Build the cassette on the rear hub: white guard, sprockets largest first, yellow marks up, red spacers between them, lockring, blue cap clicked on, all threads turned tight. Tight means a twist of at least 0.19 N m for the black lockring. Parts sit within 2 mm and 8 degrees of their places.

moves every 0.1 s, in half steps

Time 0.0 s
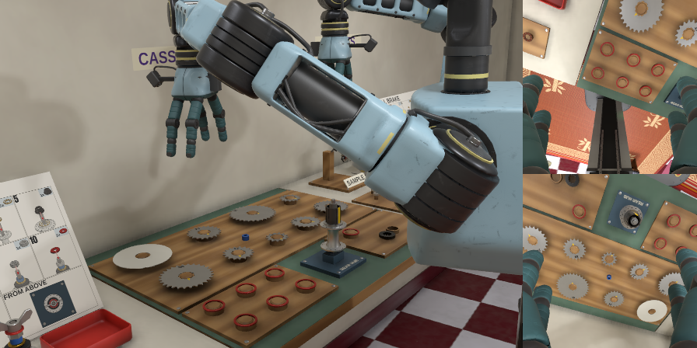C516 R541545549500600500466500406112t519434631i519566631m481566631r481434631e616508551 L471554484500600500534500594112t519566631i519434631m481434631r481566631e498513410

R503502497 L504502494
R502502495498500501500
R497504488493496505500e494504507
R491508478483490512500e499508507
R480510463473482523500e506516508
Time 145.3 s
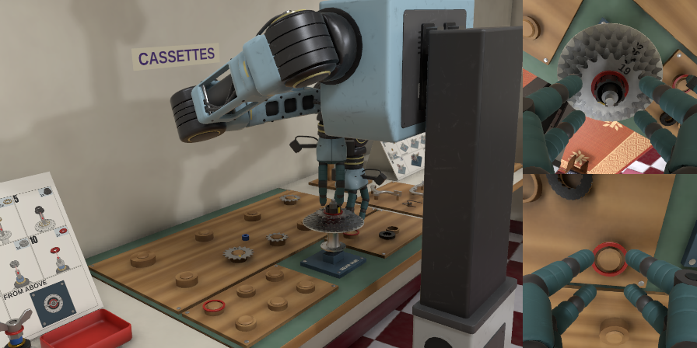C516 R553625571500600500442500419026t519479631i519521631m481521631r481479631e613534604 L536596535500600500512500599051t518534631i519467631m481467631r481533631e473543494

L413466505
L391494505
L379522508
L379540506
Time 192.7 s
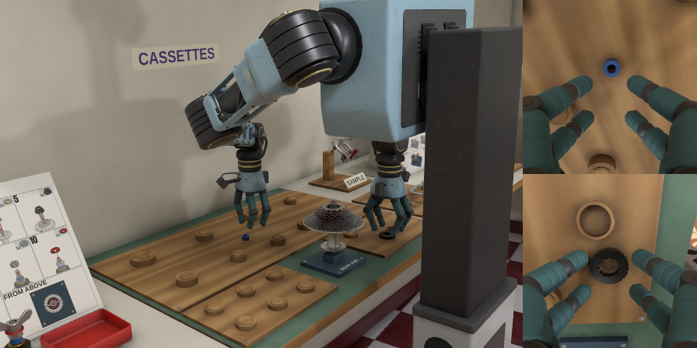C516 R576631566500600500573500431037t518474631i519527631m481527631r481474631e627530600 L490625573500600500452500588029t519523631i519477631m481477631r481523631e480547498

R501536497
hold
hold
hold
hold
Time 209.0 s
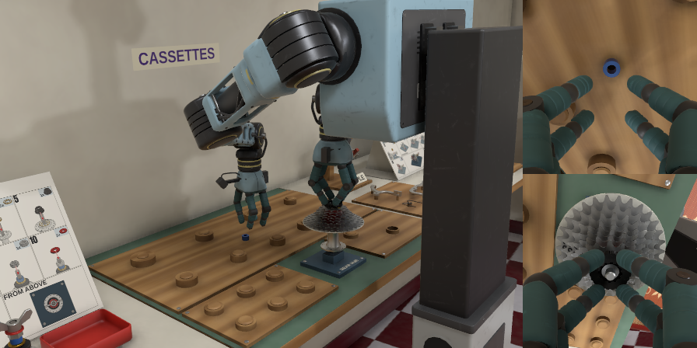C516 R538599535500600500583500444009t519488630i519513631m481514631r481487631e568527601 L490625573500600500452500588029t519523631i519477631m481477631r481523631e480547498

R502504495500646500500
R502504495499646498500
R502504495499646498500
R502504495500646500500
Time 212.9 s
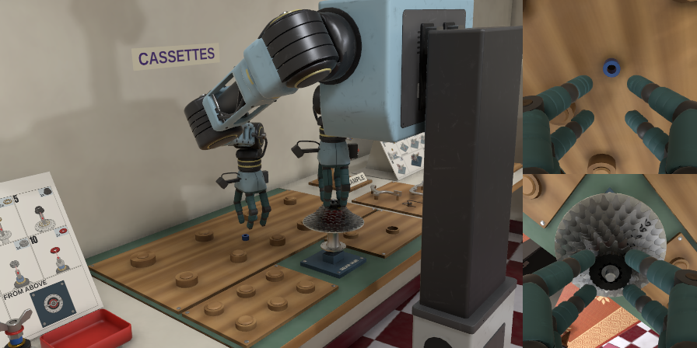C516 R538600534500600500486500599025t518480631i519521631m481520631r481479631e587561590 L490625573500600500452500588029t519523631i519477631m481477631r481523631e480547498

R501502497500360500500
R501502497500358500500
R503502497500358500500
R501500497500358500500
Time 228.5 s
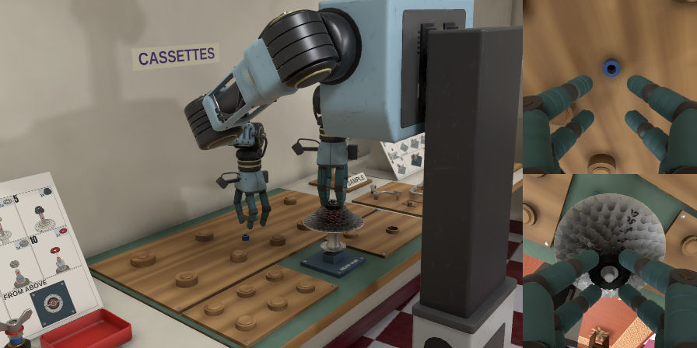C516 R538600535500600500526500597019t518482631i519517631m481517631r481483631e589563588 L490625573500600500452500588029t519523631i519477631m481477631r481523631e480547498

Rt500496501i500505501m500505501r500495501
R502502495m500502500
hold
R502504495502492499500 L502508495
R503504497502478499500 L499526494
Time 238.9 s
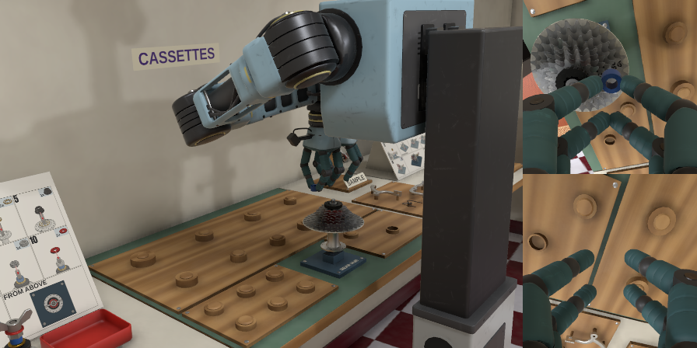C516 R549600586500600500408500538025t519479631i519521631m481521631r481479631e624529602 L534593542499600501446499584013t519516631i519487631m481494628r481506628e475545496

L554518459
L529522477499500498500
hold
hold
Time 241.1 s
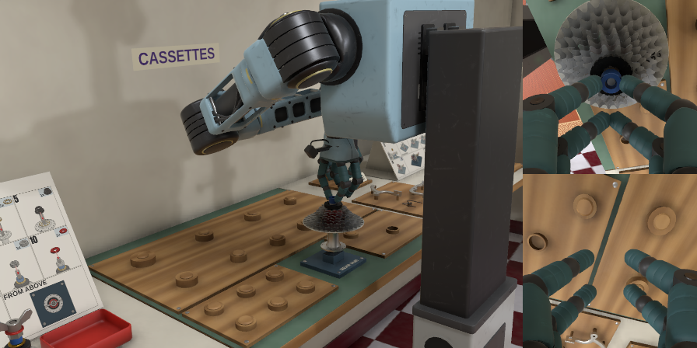C516 R549600586500600500408500538025t519479631i519521631m481521631r481479631e624529602 L542598537502600501445501584013t519515631i519486631m481494628r481506628e478549495

Lt500496498i500507497m500503499r500497499
Lt500501500i500501499m500499500r500499500
Lt500503500i500498499m500498500r500502500
Lt500504500i500496499m500496500r500504500
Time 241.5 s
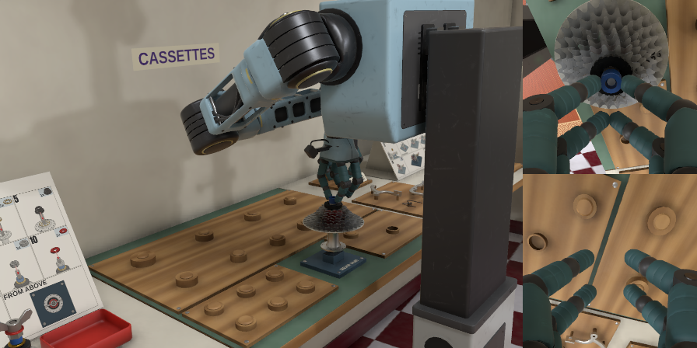C516 R549600586500600500408500538025t519479631i519521631m481521631r481479631e624529602 L542598537502600501445501584016t519517631i519485631m481492629r481507629e478549495

Lt500506500i500494500m500491501r500509501
Lm500490502r500510502
Lt500501500m500491502r500509502
Lm500494502r500507502
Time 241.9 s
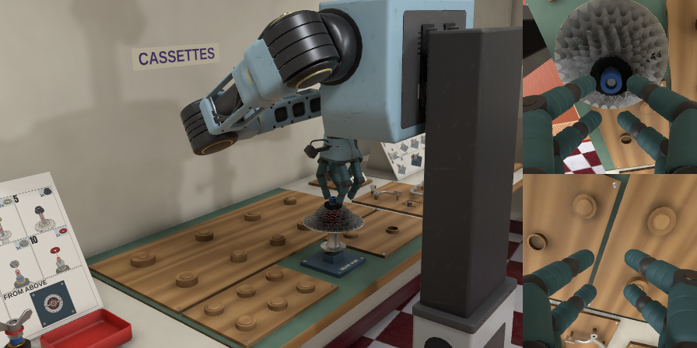C516 R549600586500600500408500538025t519479631i519521631m481521631r481479631e624529602 L542598537502600501445501584026t519522631i519480631m481483630r481516630e478549495

L501498497501500502500m500496501
L501490497500500504500
L503484497498500505500m500498500
L503482497r500501500
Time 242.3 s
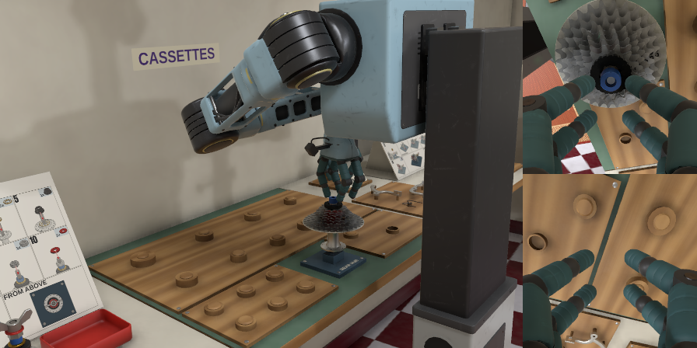C516 R549600586500600500408500538025t519479631i519521631m481521631r481479631e624529602 L542597537501600501445500584025t519521631i519479631m481480631r481520631e478549496

L501486497
L500492496
hold
hold
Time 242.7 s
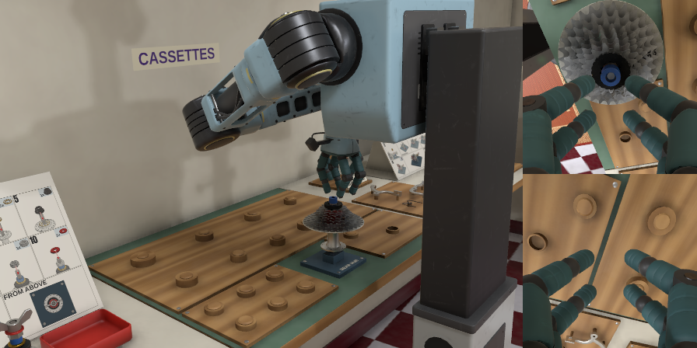C516 R549600586500600500408500538025t519479631i519521631m481521631r481479631e624529602 L542595537500600500445500584025t519521631i519479631m481479631r481521631e479548497

Lt500495500i500505500m500505500r500495500
hold
Lt500495500i500506500m500505500r500495500
Lt500495500i500506500m500505500r500495500
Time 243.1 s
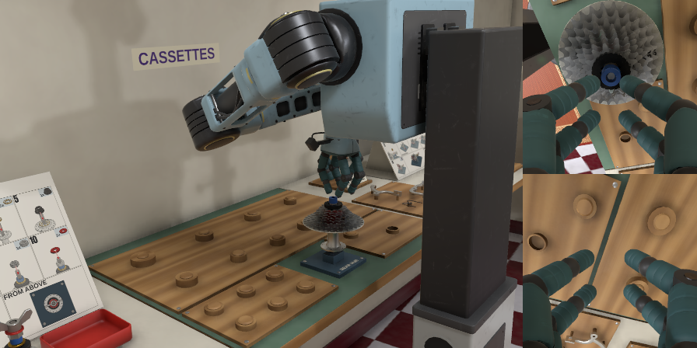C516 R549600586500600500408500538025t519479631i519521631m481521631r481479631e624529602 L542595537500600500445500584015t519516631i519484631m481484631r481516631e479548497

Lt500495500i500506500m500505500r500495500
Lt500495500i500506500m500505500r500495500
Lt500495500i500506500m500505500r500495500
Lt500495500i500506500m500505500r500495500
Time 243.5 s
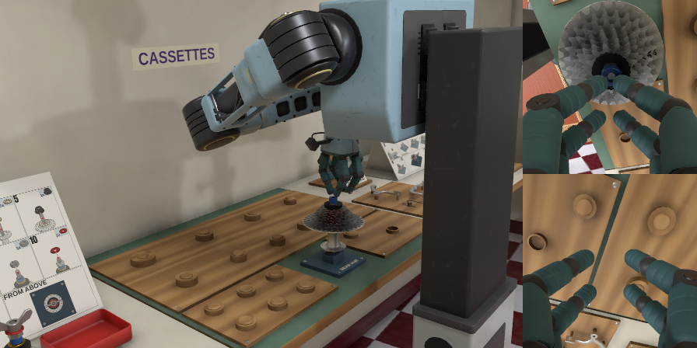C516 R549600586500600500408500538025t519479631i519521631m481521631r481479631e624529602 L542595537500600500445500584002t519509631i519491631m481489631r481510631e479548497

Lt500495500i500506500m500505500r500495500
Lt500495500m500505500r500495500
L501504497t500498499i500503499m500501499r500498499
L501510497t500495498i500508497m500505498r500494498
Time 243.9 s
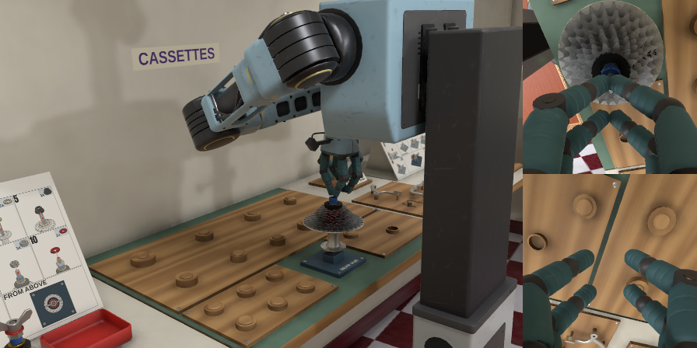C516 R549600586500600500408500538025t519479631i519521631m481521631r481479631e624529602 L542595537500600500445500584000t519507632i519493632m481493631r481507631e479548497

L501514497m500506498
L500516496r500494498
L500516496
L500522496t500487494i500519490m500517491r500483491
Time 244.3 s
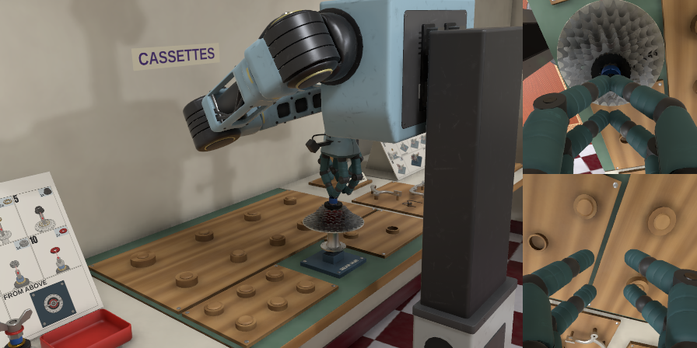C516 R549600586500600500408500538025t519479631i519521631m481521631r481479631e624529602 L542596537500600500445500584000t519506631i519494632m481494631r481506631e479548497

L500524496t500479488i500530480m500528481r500471481
L500526496t499476485i500535474m500533476r500467475
Li500534475
Lr500468476
L497520499t500477486
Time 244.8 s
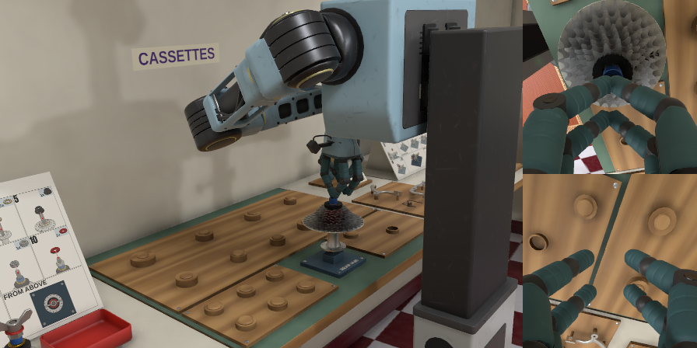C516 R549600586500600500408500538025t519479631i519521631m481521631r481479631e623529603 L542596537499600500445500584000t519505630i519496630m481495630r481505630e479548497

L497510499
L499502498
L499496498
L498492496t500480488i500530479m500528480r500472480
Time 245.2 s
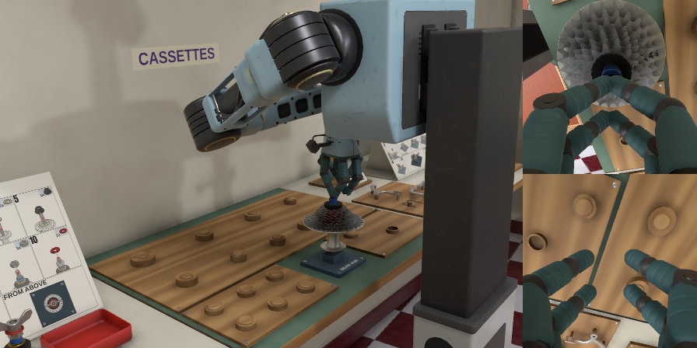C516 R549600586500600500408500538025t519479631i519521631m481521631r481479631e623529603 L542596537500600499445500584000t519505630i519496631m481495630r481505630e479548497

Lt500494495i500513491m500512491r500488491
Lt500510500i500492499m500492499r500508499
Lt500515501i500484501m500484501r500516501
hold
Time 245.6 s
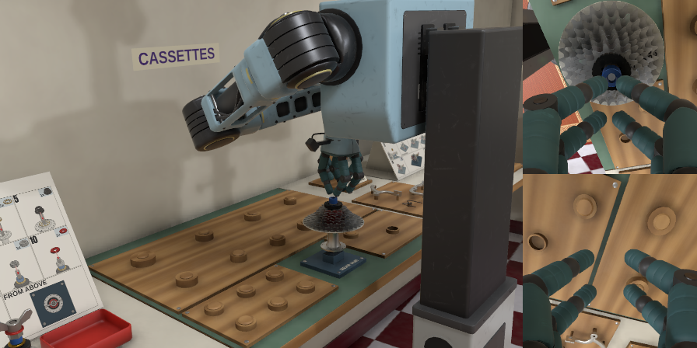C516 R549600586500600500408500538025t519479631i519521631m481521631r481479631e624529602 L542595537500600500445500584012t519516630i519487630m481486630r481513630e479548497

L501502497i500488501
hold
hold
L501506497i500499500
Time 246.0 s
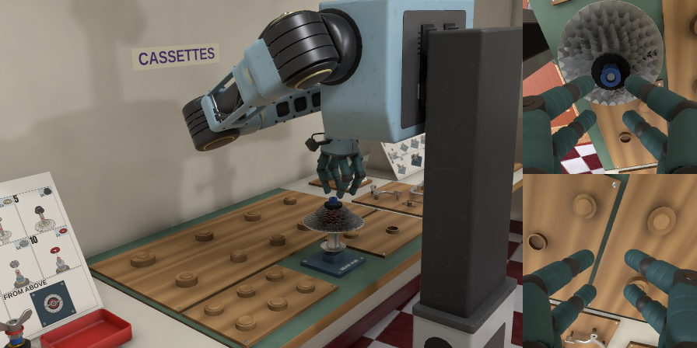C516 R549600586500600500408500538025t519479631i519521631m481521631r481479631e624529602 L542595537500600500445500584025t519520631i519479631m481479631r481520631e479548497

L503514497
L502520495
L500522496
L500518496
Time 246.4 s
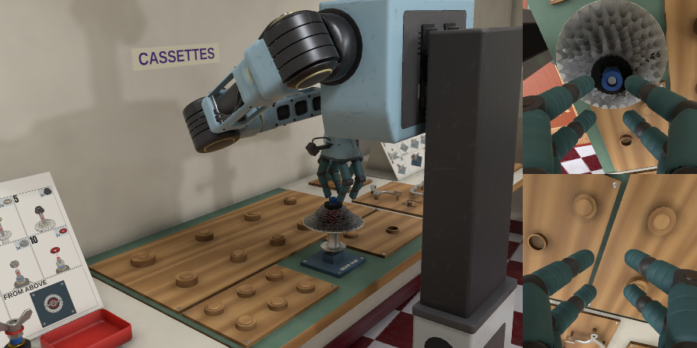C516 R549600586500600500408500538025t519479631i519521631m481521631r481479631e624529602 L542598537500600500445500584025t519520631i519479631m481479631r481521631e479549496

hold
hold
L501502497
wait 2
Lt500495500i500505500m500505500r500495500
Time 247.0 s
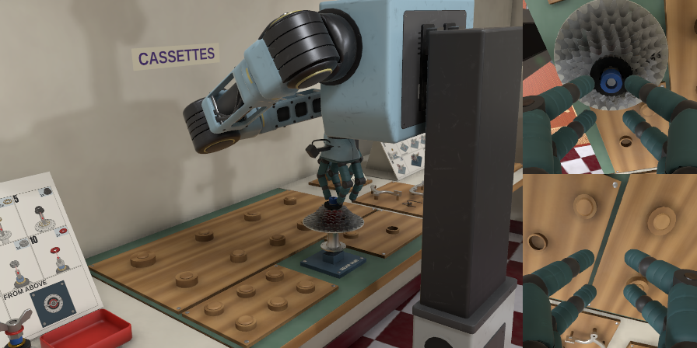C516 R549600586500600500408500538025t519479631i519521631m481521631r481479631e624529602 L542598537500600500445500584025t519520631i519479631m481479631r481520631e479549496

hold
Lt500495500i500505500m500505500r500495500
Lt499500500i500505500m500504500r500496500
Lt500497499i500503499m500503499r500496499
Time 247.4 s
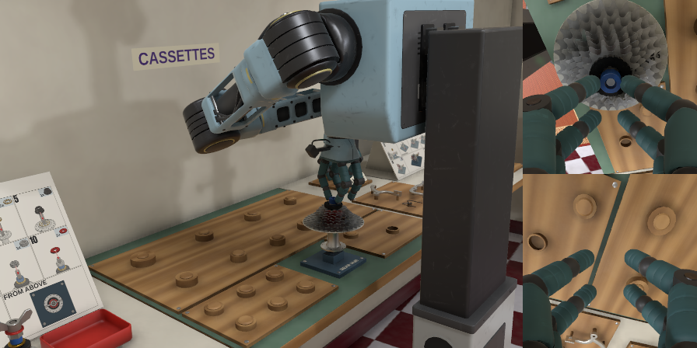C516 R549600586500600500408500538025t519479631i519521631m481521631r481479631e624529602 L542598537500600500445500584016t519517631i519485631m481485631r481515631e479549496

hold
Lt500496499i500503499m500503499r500497499
L500498496
Lr500498499
L502496495
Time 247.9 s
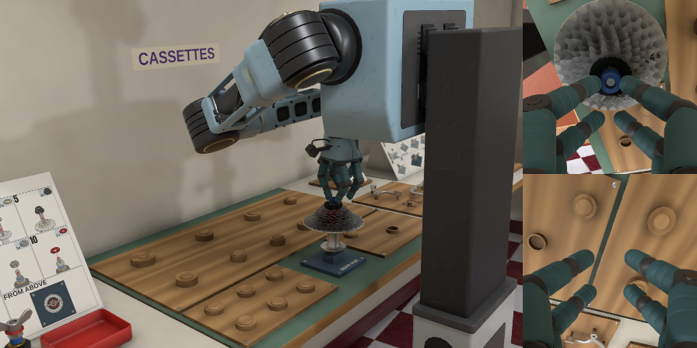C516 R549600586500600500408500538025t519479631i519521631m481521631r481479631e624529602 L542598537500600500445500584015t519516631i519485631m481488630r481512630e479549496

L502496495
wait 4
Lt500498500i500501500
Lt500501500i500499500
Lt500502500i500498500m500498500r500502500
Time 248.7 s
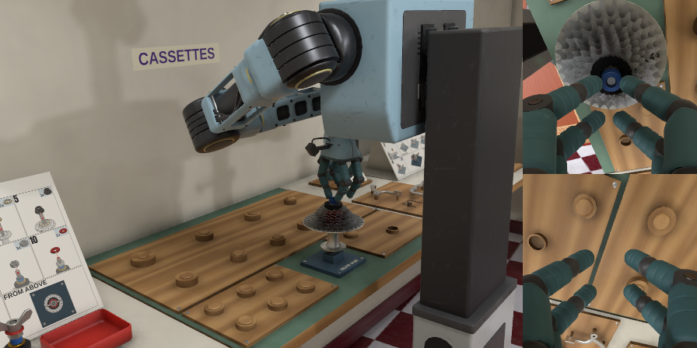C516 R549600586500600500408500538025t519479631i519521631m481521631r481479631e624529602 L542598537500600500445500584015t519517631i519485631m481488630r481511630e479549496

Lt500504500i500495500m500495500r500505500
Lt500505500i500495500m500494500r500506500
Lt500503500r500506500
Li500497500m500496501r500505501
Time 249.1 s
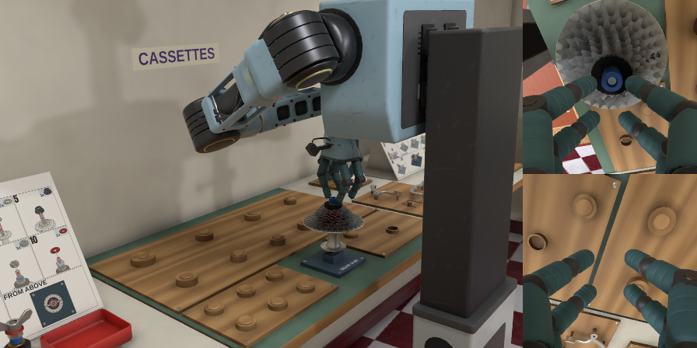C516 R549600586500600500408500538025t519479631i519521631m481521631r481479631e624529602 L542598537500600500445500584024t519521631i519481631m481482630r481517630e479549496

Lm500497501r500504501
L496492495t500511500i500488500m500486501r500514501
L487474490t500512500i500487501m500486501r500514501
L465462478i500489500m500488500
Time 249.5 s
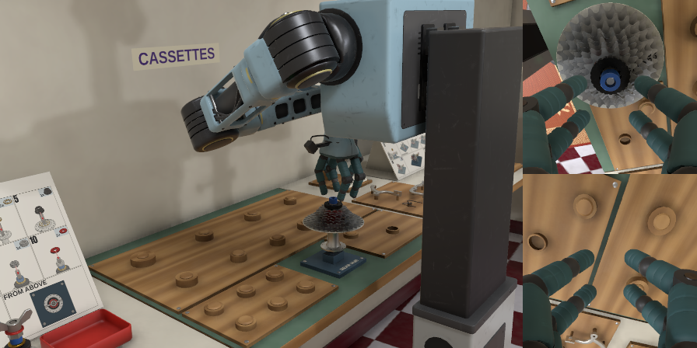C516 R549600586500600500408500538025t519479631i519521631m481521631r481479631e624529602 L541595536500600500445500584044t519531632i519471631m481471631r481529631e478548496

L435460460r500506500
L408466448
L392474440e419480398
L386478436e422476383
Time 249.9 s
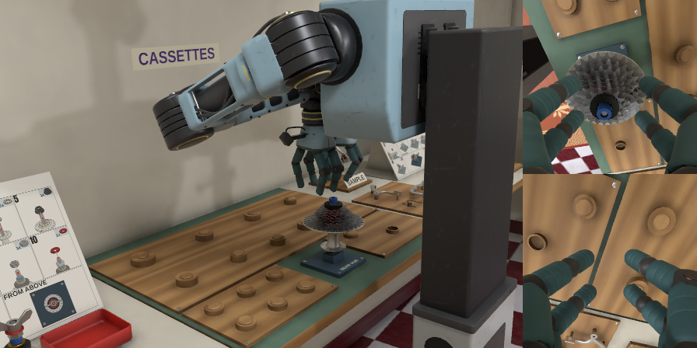C516 R548600586500600500408500538025t519479631i519521631m481521631r481479631e624529602 L526589529501600501445500584050t519533631i519467631m481467631r481533631e467545486

L385482434
L385484434
L385486434
L385486434
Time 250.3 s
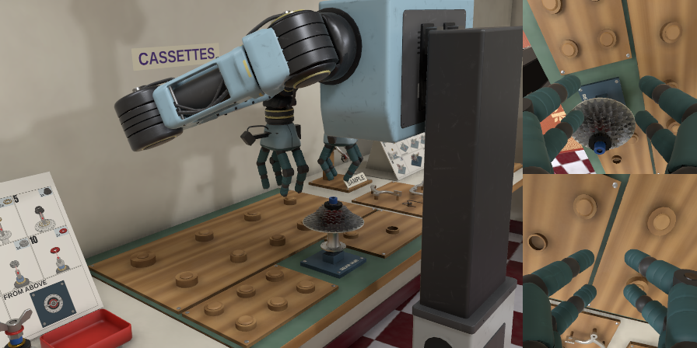C516 R549600586500600500408500538025t519479631i519521631m481521631r481479631e624528602 L507586519501600500445500584050t519533631i519467631m481467631r481533631e457540465

L384488432
L383488430
L385488430
L387490429
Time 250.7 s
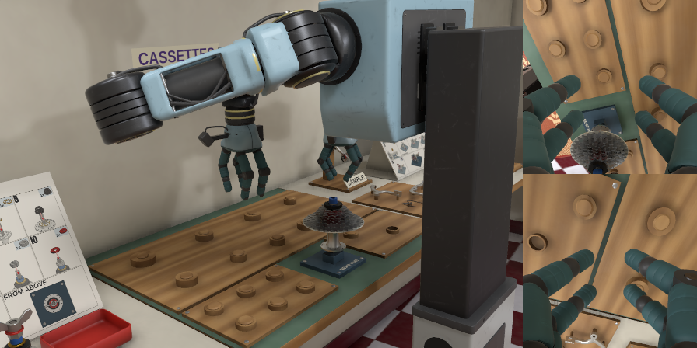C516 R548600586500600500408500538025t519479631i519521631m481521631r481479631e624528602 L487584508501600500445500584050t519533631i519467631m481467631r481533631e454532441

L391492427
L403500431
L420510441
L445514458
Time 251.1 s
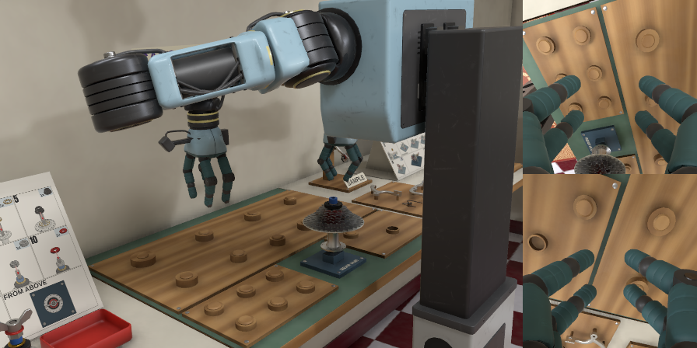C516 R548600586500600500408500538025t519479631i519521631m481521631r481479631e624528602 L471584498501600500445500584050t519533631i519467631m481467631r481533631e458525422

L471512478
hold
hold
hold
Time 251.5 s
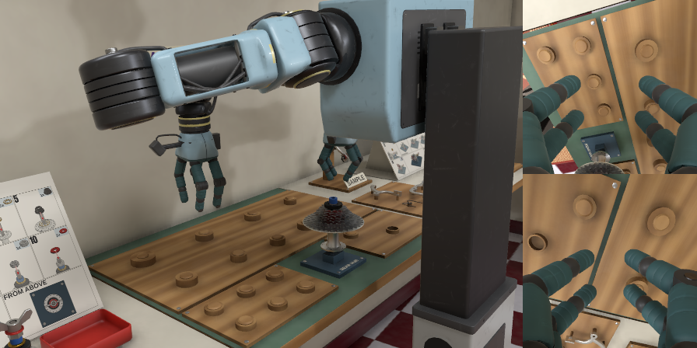C516 R548600586500600500408500538025t519479631i519521631m481521631r481479631e624528602 L468585496500600500445500584050t519533631i519467631m481467631r481533631e460524419

hold
hold
hold
hold
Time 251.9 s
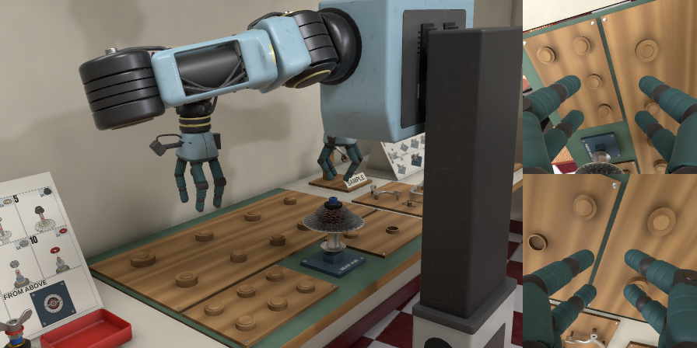C516 R548600586500600500408500538025t519479631i519521631m481521631r481479631e624528602 L469585496500600500445500584050t519533631i519467631m481467631r481533631e460524419

L504502498
hold
hold
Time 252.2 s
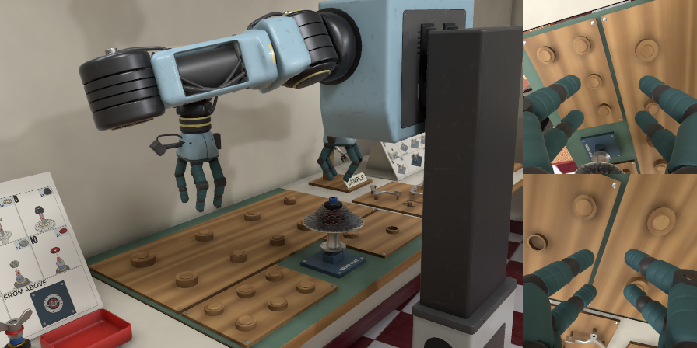C516 R548600586500600500408500538025t519479631i519521631m481521631r481479631e624528602 L469585497500600500445500584050t519533631i519467631m481467631r481533631e460524419

hold
hold
hold
hold
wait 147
done
